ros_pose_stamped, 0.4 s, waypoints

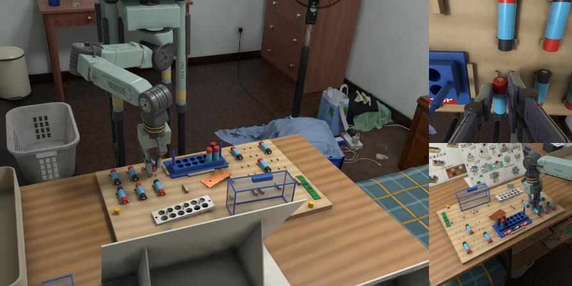R 724 -128 67, -21 0 -98, 7 -100 -2, 17. Base. Camera 1818 -360 833, -79 31 -53, 34 94 4
pose: {position: {x: 0.7243, y: -0.1279, z: 0.0668}, orientation: {x: -0.994, y: -0.037, z: 0.107, w: 0.004}}
gripper: {position: 0.0172}
base: {forward: 0.0000, left: 0.0000, turn_left: 0.000}

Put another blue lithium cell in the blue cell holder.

pose: {position: {x: 0.7156, y: -0.0929, z: 0.1268}, orientation: {x: -0.987, y: -0.125, z: -0.068, w: 0.079}}
gripper: {position: 0.0124}
base: {forward: 0.0000, left: 0.0004, turn_left: 0.000}
